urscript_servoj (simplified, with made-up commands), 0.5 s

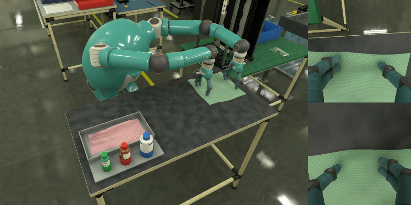R joints 130 22 -85 64 102 -86 -78, 541 103 18, -1 0 -100, -84 54 1, 80, tips 0 -49 146, 12 48 147, -12 48 147. L joints 114 60 -74 66 -87 92 -2, 650 263 18, -1 1 -100, 84 -54 -1, 80, tips 0 49 146, 12 -48 147, -12 -48 147. Torso joints 321. Base. Camera 918 -895 798, -44 61 -66, 81 59 1
right: servoj([2.2729, 0.3786, -1.4804, 1.1169, 1.7869, -1.4978, -1.3592])
right: rq_move(93)
right: set_thumb([0.000, -0.049, 0.146])
right: set_index([0.012, 0.048, 0.147])
right: set_middle([-0.012, 0.048, 0.147])
left: servoj([1.9975, 1.0482, -1.2884, 1.1450, -1.5151, 1.6105, -0.0267])
left: rq_move(94)
left: set_thumb([0.000, 0.049, 0.146])
left: set_index([0.012, -0.048, 0.147])
left: set_middle([-0.012, -0.048, 0.147])
set_torso([0.321])
set_base([0.000, 0.000, 0.0000])

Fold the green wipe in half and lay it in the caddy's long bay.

right: servoj([2.2658, 0.3748, -1.4823, 1.1122, 1.7822, -1.4933, -1.3616])
right: rq_move(98)
right: set_thumb([0.000, -0.046, 0.146])
right: set_index([0.012, 0.046, 0.147])
right: set_middle([-0.012, 0.046, 0.147])
left: servoj([1.9897, 1.0422, -1.2904, 1.1374, -1.5186, 1.6015, -0.0308])
left: rq_move(96)
left: set_thumb([0.000, 0.047, 0.146])
left: set_index([0.012, -0.046, 0.147])
left: set_middle([-0.012, -0.046, 0.147])
set_base([0.000, 0.000, 0.0001])
